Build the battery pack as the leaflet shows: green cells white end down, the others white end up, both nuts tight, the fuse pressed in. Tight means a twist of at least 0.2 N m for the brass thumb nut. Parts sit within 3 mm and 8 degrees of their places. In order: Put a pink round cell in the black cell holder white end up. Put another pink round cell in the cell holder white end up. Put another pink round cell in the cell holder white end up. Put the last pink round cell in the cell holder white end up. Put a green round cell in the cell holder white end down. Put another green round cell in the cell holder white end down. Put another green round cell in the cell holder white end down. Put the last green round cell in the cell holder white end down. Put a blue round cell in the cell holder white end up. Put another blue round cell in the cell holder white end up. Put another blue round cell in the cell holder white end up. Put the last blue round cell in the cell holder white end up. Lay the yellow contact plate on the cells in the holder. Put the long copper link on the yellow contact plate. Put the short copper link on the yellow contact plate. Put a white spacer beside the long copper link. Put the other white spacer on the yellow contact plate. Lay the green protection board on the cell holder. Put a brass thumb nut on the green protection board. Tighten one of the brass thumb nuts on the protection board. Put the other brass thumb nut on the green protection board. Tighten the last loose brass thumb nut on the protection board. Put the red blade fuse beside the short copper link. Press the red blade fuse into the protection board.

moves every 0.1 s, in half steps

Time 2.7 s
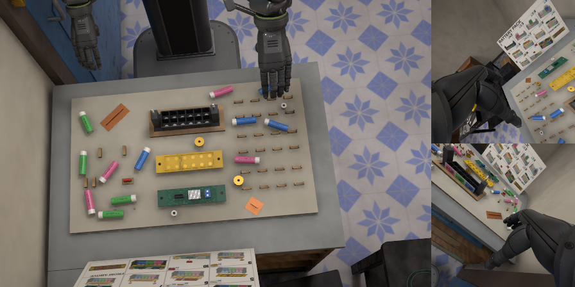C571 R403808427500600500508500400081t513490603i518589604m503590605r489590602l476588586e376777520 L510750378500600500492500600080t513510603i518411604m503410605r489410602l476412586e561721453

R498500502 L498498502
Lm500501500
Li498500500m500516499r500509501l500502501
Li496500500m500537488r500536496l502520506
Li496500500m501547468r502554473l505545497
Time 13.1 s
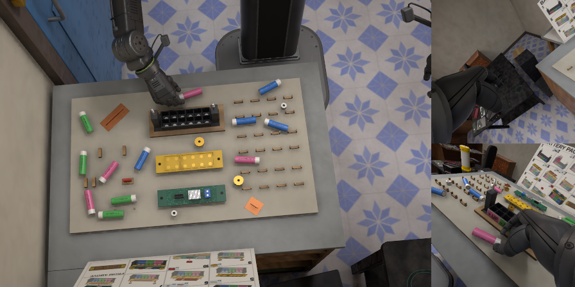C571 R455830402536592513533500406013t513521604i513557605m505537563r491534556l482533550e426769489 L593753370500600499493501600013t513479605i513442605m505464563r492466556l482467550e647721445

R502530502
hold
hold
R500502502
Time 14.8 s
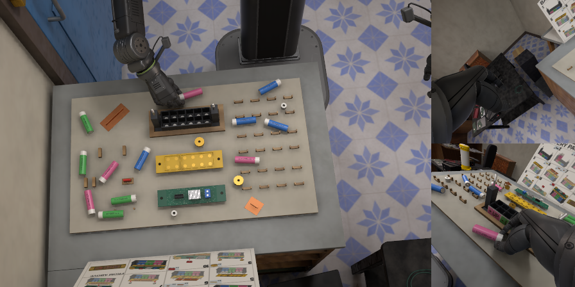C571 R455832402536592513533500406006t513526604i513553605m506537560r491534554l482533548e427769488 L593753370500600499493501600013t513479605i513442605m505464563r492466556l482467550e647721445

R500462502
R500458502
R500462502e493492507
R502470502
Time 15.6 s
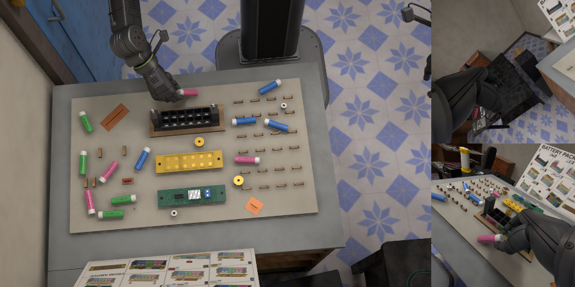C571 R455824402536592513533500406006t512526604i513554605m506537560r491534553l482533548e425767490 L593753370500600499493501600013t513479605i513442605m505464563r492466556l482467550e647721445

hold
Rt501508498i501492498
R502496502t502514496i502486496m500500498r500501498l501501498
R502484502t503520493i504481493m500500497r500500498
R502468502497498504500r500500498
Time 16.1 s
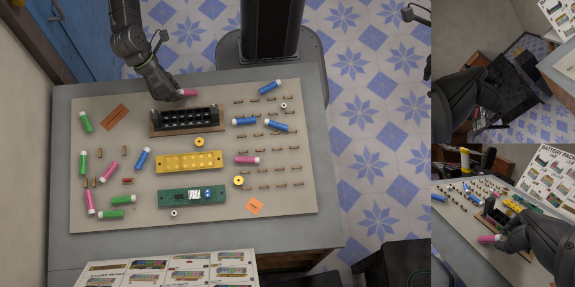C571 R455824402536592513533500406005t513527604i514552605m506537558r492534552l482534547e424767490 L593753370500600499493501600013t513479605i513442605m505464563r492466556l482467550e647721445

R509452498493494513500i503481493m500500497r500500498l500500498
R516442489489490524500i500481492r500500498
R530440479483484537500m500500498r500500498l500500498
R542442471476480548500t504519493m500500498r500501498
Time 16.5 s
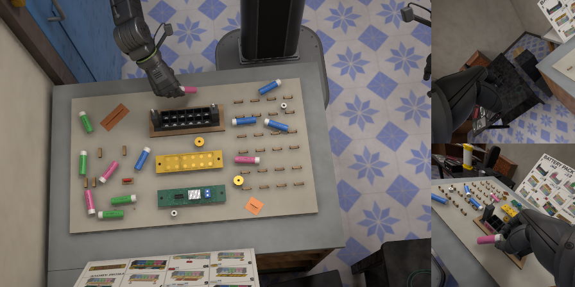C571 R457815400524597509538500408004t512527604i513552605m506537555r492534550l482534545e422764489 L593753370500600499493501600013t513479605i513442605m505464563r492466556l482467550e647721445

R550446465471476554500
R552452461469474557500
R555456460465474556500m500501499r500501498l500501499
R555460460464476552500
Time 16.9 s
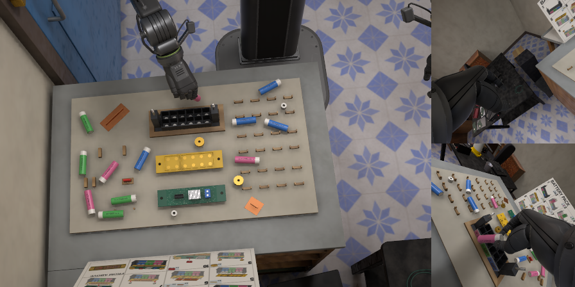C571 R464809394496600497550499413005t513527605i513552605m506537554r492535548l482534544e423767482 L593753370500600499493501600013t513479605i513442605m505464563r492466556l482467550e647721445

R552464461467478545500
R546468464470482537500
R536478470479486526500
R527488479486492518500
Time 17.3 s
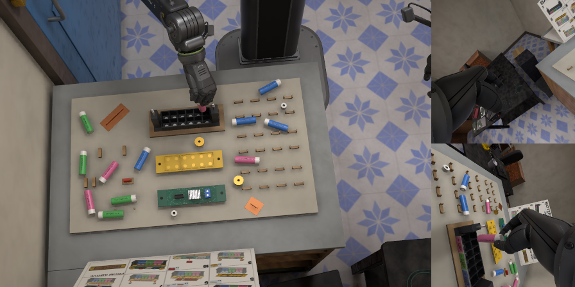C571 R472802386471593475561498421005t514527605i513552605m506538553r492536547l482535543e428771476 L593753370500600499493501600013t513479605i513442605m505464563r492466556l482467550e647721445

R517494487492496509500
hold
hold
hold
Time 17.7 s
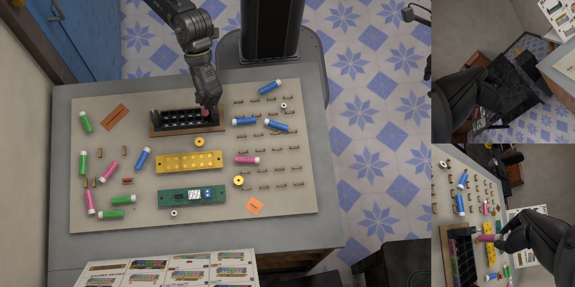C571 R474802384468591472562498422005t514527605i513552605m506538553r492536547l482535543e430773474 L593753370500600499493501600013t513479605i513442605m505464563r492466556l482467550e647721445

hold
R498502502502500500500
R498506500506500501500
R498516500
R500526500
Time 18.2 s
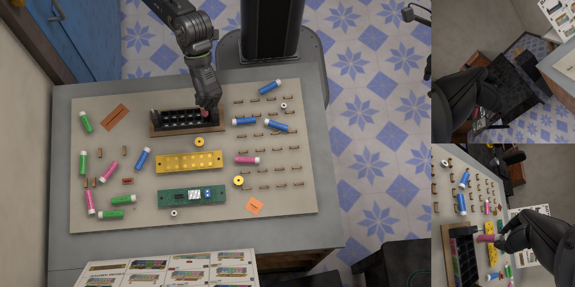C571 R474804384468591474562500422005t514527605i513552605m506538553r492536547l482535543e430773473 L593753370500600499493501600013t513479605i513442605m505464563r492466556l482467550e647721445

R500534502
R499540504
R501538504
R502532502
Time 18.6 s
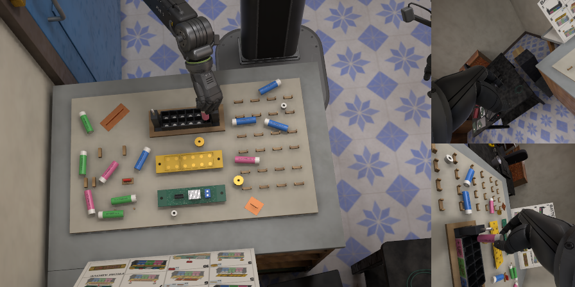C571 R474810384468591474562500422005t514527605i513552605m506538553r492536547l482535543e431774475 L593753370500600499493501600013t513479605i513442605m505464563r492466556l482467550e647721445

R502522502
R500514502
hold
hold
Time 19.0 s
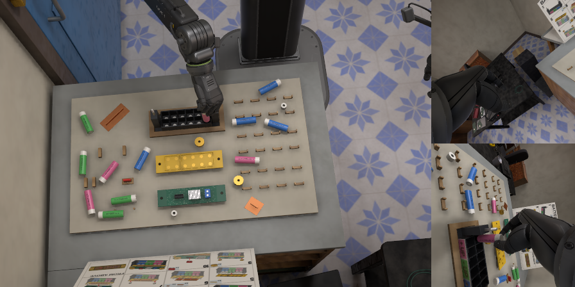C571 R474812384468591474562500422005t514527605i513552605m506538553r492536547l482535543e432775475 L593753370500600499493501600013t513479605i513442605m505464563r492466556l482467550e647721445

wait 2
R500500502
R498500502
R497502504
R497504504
R499506504
R500506502
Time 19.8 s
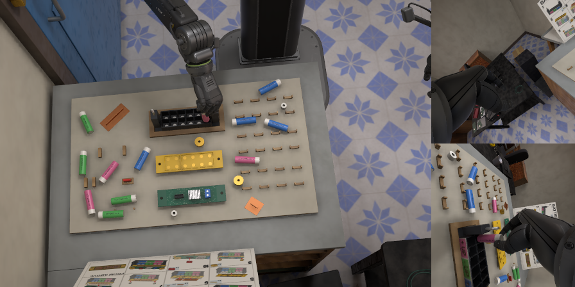C571 R474813384468591474562500422005t514527605i513552605m506538553r492536547l482535543e432775476 L593753370500600499493501600013t513479605i513442605m505464563r492466556l482467550e647721445

R500508502
R500508502
R500510502
R500510502
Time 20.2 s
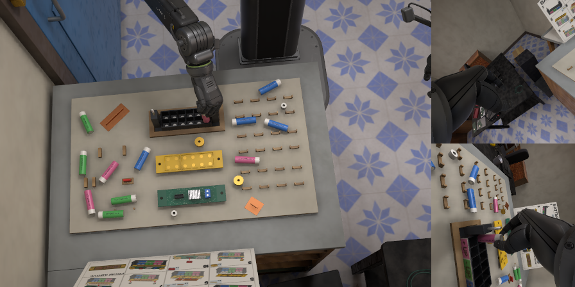C571 R474815384468591474562500422005t514527605i513552605m506538553r492536547l482535543e432775476 L593753370500600499493501600013t513479605i513442605m505464563r492466556l482467550e647721445

R500512502t501519493
R500512502
R500512502
R500512502
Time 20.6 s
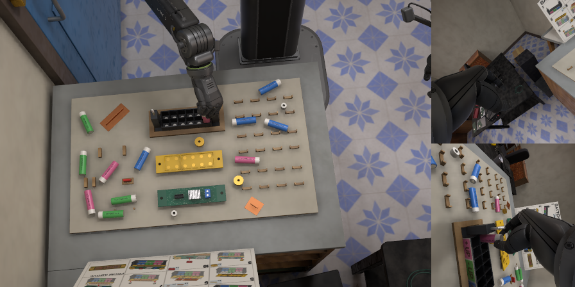C571 R474817384468591474562500422005t513527605i513552605m506538553r492536547l482535543e433775476 L593753370500600499493501600013t513479605i513442605m505464563r492466556l482467550e647721445

R500512502
R500512502
R500512502
R500512502
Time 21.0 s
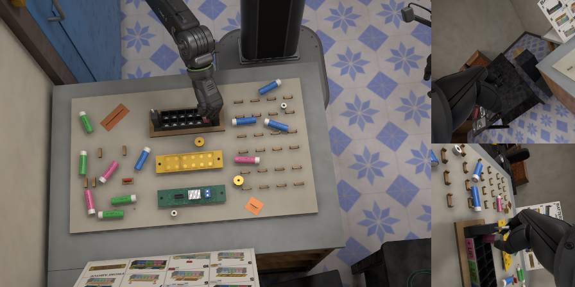C571 R474819384468591474562500422005t513527605i513552605m506538553r492536547l482535543e434776476 L593753370500600499493501600013t513479605i513442605m505464563r492466556l482467550e647721445

R500508502
R500504502
hold
hold
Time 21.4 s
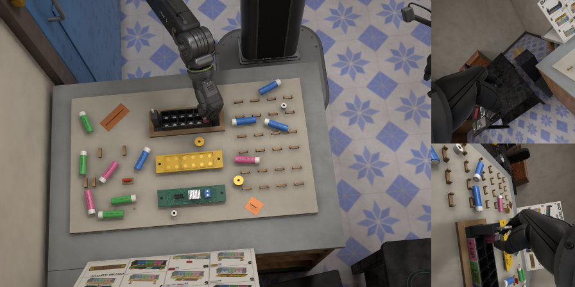C571 R474820384468591474562500422005t513527605i513552605m506538553r492536547l482535543e434776477 L593753370500600499493501600013t513479605i513442605m505464563r492466556l482467550e647721445

Rt501510497i502490497
Rt501500500i500499500
Rt500499500i500501500
Rt500499500i500502500
Rt500498500i500502500
Ri500502500
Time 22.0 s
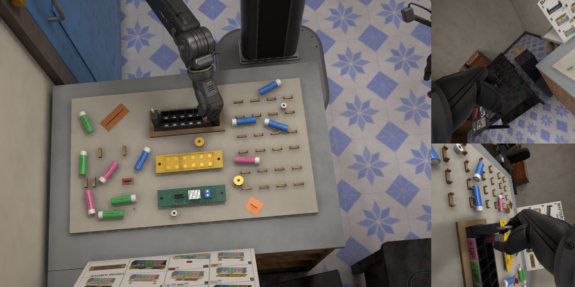C571 R474820384468591474562500422009t513524605i513555605m506538553r492536547l482535543e434776477 L593753370500600499493501600013t513479605i513442605m505464563r492466556l482467550e647721445

hold
Rt500498500i500500499m500500501r500500501l500500501
R500492502i500499500m500499504r500498502l500499503
R500478502t500499500i499500500m500500505r500498505
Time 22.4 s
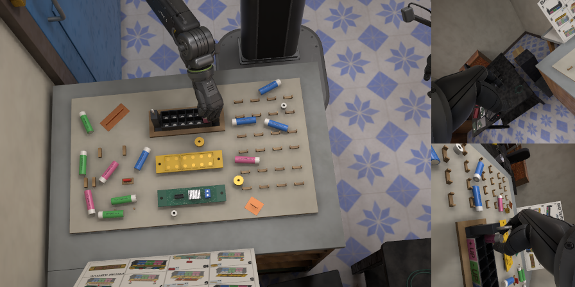C571 R474820384468591474562500422011t513523605i513555605m506537555r492535548l481534545e434776477 L593753370500600499493501600013t513479605i513442605m505464563r492466556l482467550e647721445

R498456500501500496500m500500505r500499503l501498503
R495434495501498494500m500500502r500500503l501499503
R490410488504498489500m500500502r500500502
R484392479506496481500
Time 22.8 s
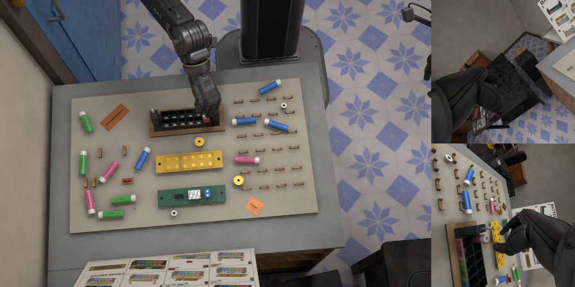C571 R473809383472593475563498422011t513522605i512556605m506537559r492534552l482533548e430773474 L593753370500600499493501600013t513479605i513442605m505464563r492466556l482467550e647721445

R479378473507496475500m499500502r500500502l500500502e456460455
R477370469508496471500
R476368467508496469500m500500502r500500502
R476368467508496469500r500500502l500500501
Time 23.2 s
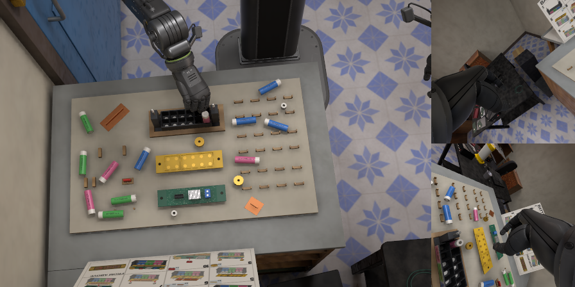C571 R470788377488597479564492423011t513522605i512556605m505537561r492534554l482533550e423766466 L593753370500600499493501600013t513479605i513442605m505464563r492466556l482467550e647721445

R477378469505496473500e464448446
R481392472505498476500m500500501e462442452
R484416479503500482500e471450462
R487448483
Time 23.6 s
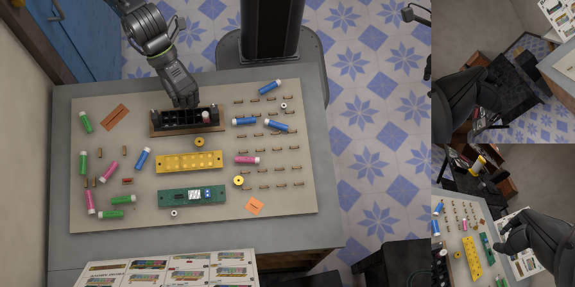C571 R467771373500598482563486424011t513522605i512556605m506537562r492534556l482533550e417757459 L593753370500600499493501600013t513479605i513442605m505464563r492466556l482467550e647721445

R492474490501500494500
hold
hold
hold
hold
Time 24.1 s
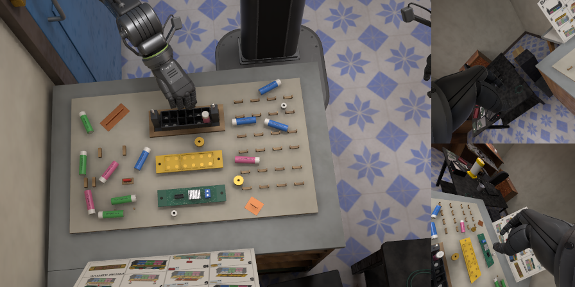C571 R466769372502598482563485424011t513522605i512556605m506537562r492534556l482533550e416756457 L593753370500600499493501600013t513479605i513442605m505464563r492466556l482467550e647721445

Re509510498
Re523528496
Re536542495
hold
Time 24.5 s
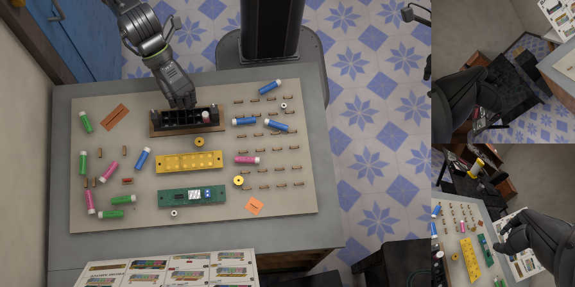C571 R466769372502598482563485424011t513522605i512556605m506537562r492534556l482533550e419759457 L593753370500600499493501600013t513479605i513442605m505464563r492466556l482467550e647721445

hold
hold
hold
hold
B500496500
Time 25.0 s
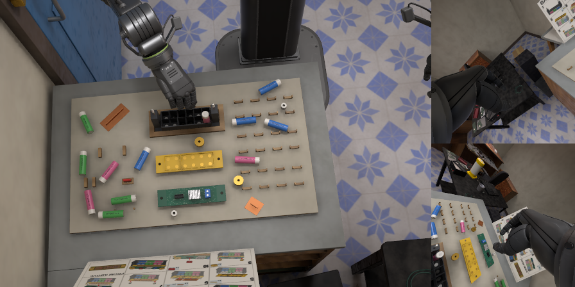C571 R466769372502598482563485424011t513522605i512556605m506537562r492534556l482533550e420761457 L593753370500600499493501600013t513479605i513442605m505464563r492466556l482467550e647721445

B500484500
B500470500
B500461500
B500460500
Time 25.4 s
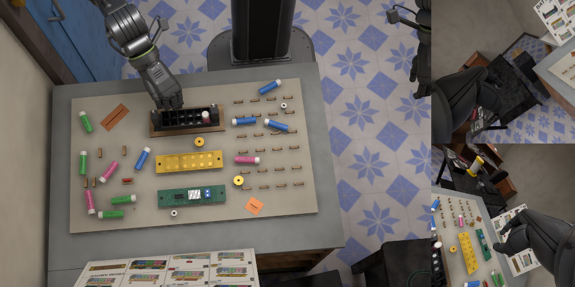C571 R456769371501598482563485424011t513522605i512556605m506537562r492534556l482533550e409761456 L582753370500600499493501600013t513479605i513442605m505464563r492466556l482467550e635721444

B500467500
B500481500
hold
hold
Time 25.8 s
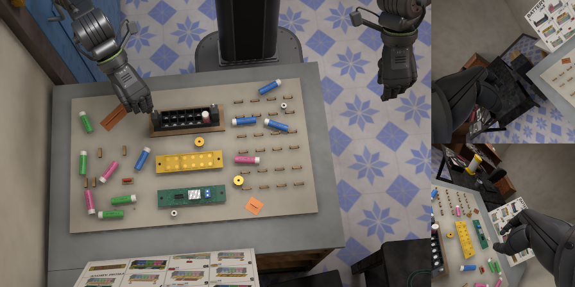C571 R444770370503598482563485424011t513522605i512556605m506537562r492534556l482533550e400761455 L570752369501600499493501600013t513479605i513442605m505464563r492466556l482467550e626721444

hold
hold
hold
hold
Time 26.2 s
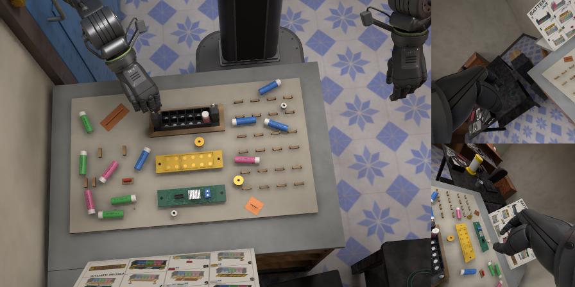C571 R447769370502598482563485424011t513522605i512556605m506537562r492534556l482533550e400761455 L573753369500600499493501600013t513479605i513442605m505464563r492466556l482467550e627721444

hold
hold
hold
hold
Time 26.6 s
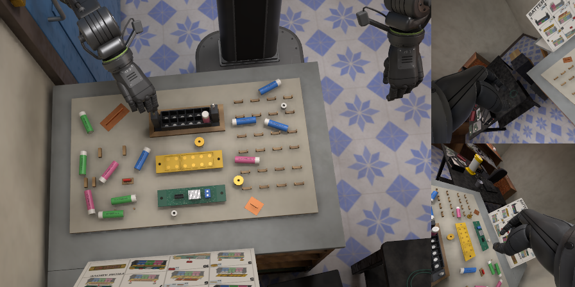C571 R446769370502598482563485424011t513522605i512556605m506537562r492534556l482533550e400761455 L572753369500600499493501600013t513479605i513442605m505464563r492466556l482467550e626721444

hold
hold
hold
R500508502e500510498 L500508502e498510498
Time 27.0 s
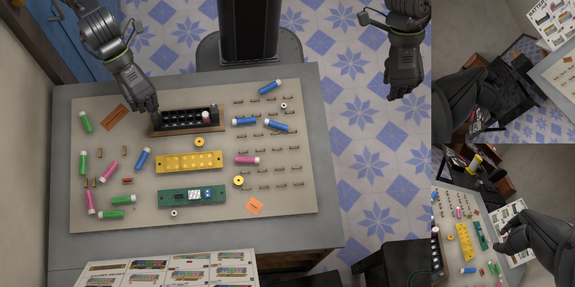C571 R446769370502598482563485424011t513522605i512556605m506537562r492534556l482533550e400761455 L572753369500600499493501600013t513479605i513442605m505464563r492466556l482467550e627721444

R502522502e500524498 L502524502e498526498
R502542502e502542498 L502542502e498542498
R500558502e502552502 L500556502e500554500
R500564502e504558503 L500562502e500558500
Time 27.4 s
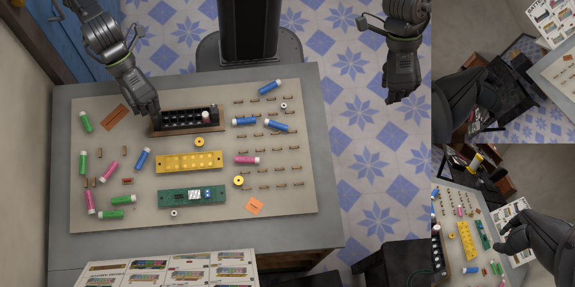C571 R446775370502598482563485424011t513522605i512556605m506537562r492534556l482533550e400767455 L572759369500600499493501600013t513479605i513442605m505464563r492466556l482467550e626727444

R500560502e502556500 L499560504e500556500
R500556502e502556500 L499558504e500556500
R501550504e500554498 L501552504e498554498
R501552504e500554498 L502552502e498556498
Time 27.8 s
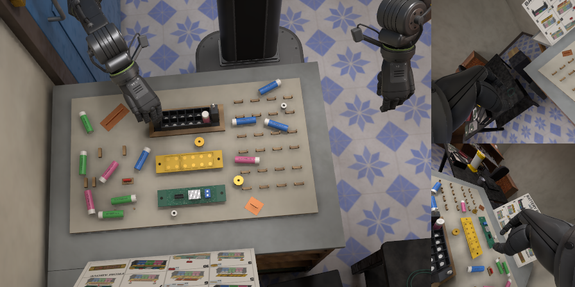C571 R446785370502598482563485424011t513522605i512556605m506537562r492534556l482533550e400776456 L572769369500600499493501600013t513479605i513442605m505464563r492466556l482467550e627736444

R500550502e501554496 L500552502e498554498
R500550502e501554496 L500550502e498554498
R500542502e500550492 L500542502e499550496
R500526502e500538492 L500526502e498536498
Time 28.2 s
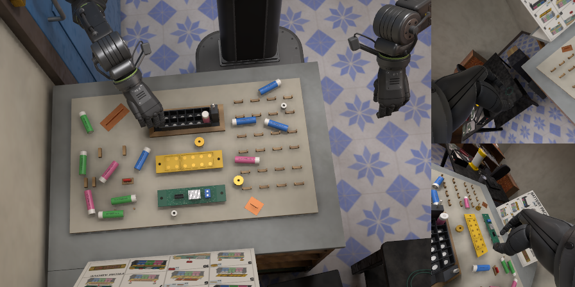C571 R446793370502598482563485424011t513522605i512556605m506537562r492534556l482533550e400785456 L572776369500600499493501600013t513479605i513442605m505464563r492466556l482467550e626745444

R500512502e499520494
hold
hold
hold
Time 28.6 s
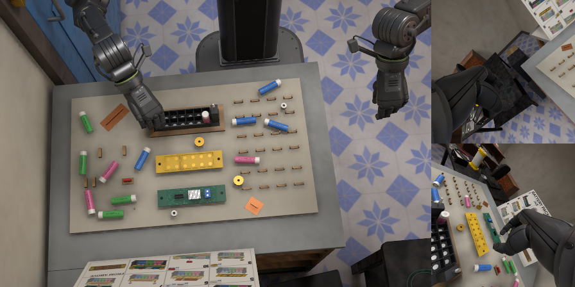C571 R446795370502598482563485424011t513522605i512556605m506537562r492534556l482533550e400787455 L572779369500600499493501600013t513479605i513442605m505464563r492466556l482467550e626747443

L488508500e496498491
L474518497e493494484
L452530493500502502500e483492470
L433542489499504504500e472488456
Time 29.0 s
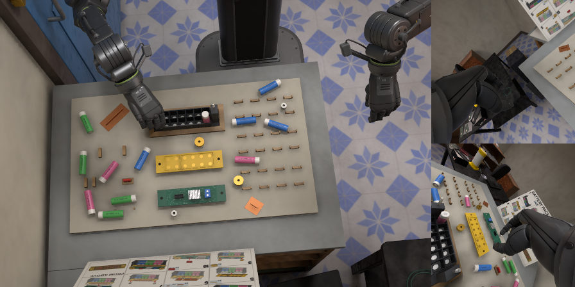C571 R446795370502598482563485424011t513522605i512556605m506537562r492534556l482533550e400787455 L567782368500600499494501600013t513479605i513442605m505464563r492466556l482467550e625746441

L411554485500504508500e460484441
L396564482500506508500e450496433
L386572480500506510500e438512429
L380576479500508512500
